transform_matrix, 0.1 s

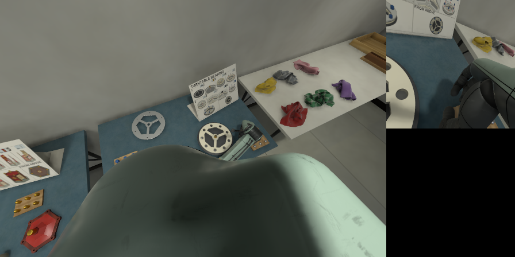R 289 -530 832, 0 1 -100, 63 -78 0, 13, tips 22 34 129, 23 79 131, 8 53 89, -14 48 79. Base. Camera 86 -30 1678, 41 -22 -89, -47 -88 0
matrix: 0.776 0.631 0.002 0.289 0.631 -0.776 0.005 -0.530 0.005 -0.003 -1.000 0.832; gripper: 0.013; thumb: 0.022 0.034 0.129; index: 0.023 0.079 0.131; middle: 0.008 0.053 0.089; ring: -0.014 0.048 0.079
base: 0.000 0.000 0.000

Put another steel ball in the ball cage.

matrix: 0.818 0.576 -0.002 0.270 0.576 -0.818 -0.002 -0.576 -0.003 0.001 -1.000 0.829; middle: 0.008 0.052 0.089
